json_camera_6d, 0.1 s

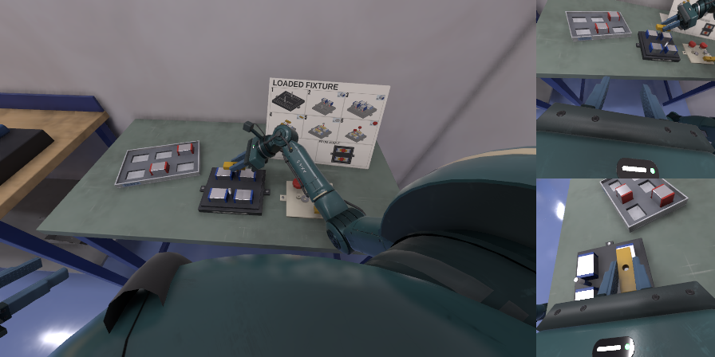R -116 -48 668, -80 35 49, 6 -76 64, 25. L -395 164 343, 23 -25 94, 96 21 -18, 54. Base. Head -26 50. Camera 569, 0 -65 -76
{"right": {"position": [-0.116, -0.048, 0.668], "rotation": [-0.599, -0.543, -0.589, 0.063, -0.765, 0.641], "gripper": 0.025}, "left": {"position": [-0.395, 0.164, 0.343], "rotation": [0.153, -0.945, -0.289, 0.960, 0.211, -0.182], "gripper": 0.054}, "base": [0.000, 0.000, 0.000], "head": [-0.457, 0.869]}

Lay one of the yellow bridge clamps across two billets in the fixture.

{"right": {"position": [-0.115, -0.044, 0.673], "rotation": [-0.599, -0.544, -0.588, 0.064, -0.764, 0.642], "gripper": 0.013}, "left": {"position": [-0.394, 0.164, 0.342], "rotation": [0.153, -0.945, -0.289, 0.960, 0.212, -0.182], "gripper": 0.054}, "base": [0.000, 0.000, 0.000], "head": [-0.456, 0.869]}
